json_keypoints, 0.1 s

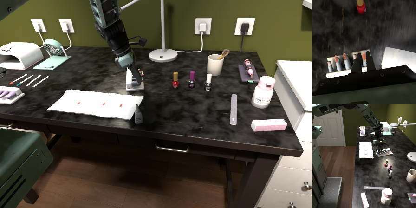R 841 -140 49, 11 -34 -93, -94 -33 0, 13. Camera 184 -383 428, 78 21 -59, 22 -97 -6
{"arm": {"points": [827.6, -99.4, 161.2, 856.8, -134.4, 48.9, 825.6, -145.2, 49.1]}}

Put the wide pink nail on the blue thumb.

{"arm": {"points": [827.3, -98.9, 158.9, 855.7, -134.2, 46.7, 826.2, -144.4, 46.7]}}
